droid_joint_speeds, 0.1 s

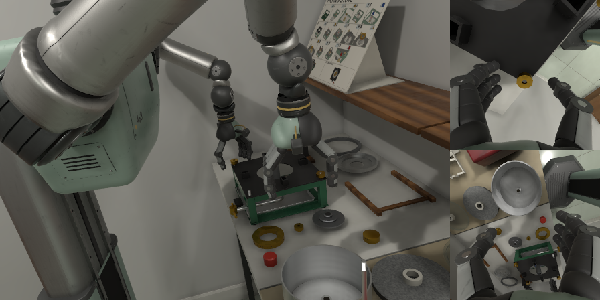R joints 123 14 -117 120 -58 18 17, 409 -31 1093, 0 0 -100, -100 5 0, 99, tips 0 -59 145, 23 58 147, 0 58 147, -23 58 147. L joints 74 106 -105 126 -62 -14 147, 244 493 925, 1 0 -100, -76 -65 -1, 82, tips 0 50 145, 23 -50 147, 0 -50 147, -23 -50 146. Torso joints 842. Base. Camera 338 -659 1448, -9 92 -38, 99 3 -17

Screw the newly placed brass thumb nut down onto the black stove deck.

[0.00, 0.00, 0.00, 0.00, 0.00, 0.00, 0.00, 0.21, 0.000, 0.000, 0.000, 0.000, 0.000, 0.000, 0.000, 0.000, 0.000, 0.000, 0.000, 0.000, 0.00, 0.00, 0.00, 0.00, 0.00, 0.00, 0.00, 0.45, 0.000, -0.014, 0.001, 0.000, 0.034, -0.001, 0.000, 0.037, -0.001, 0.000, 0.032, -0.001, 0.000, 0.000, 0.000, 0.00]
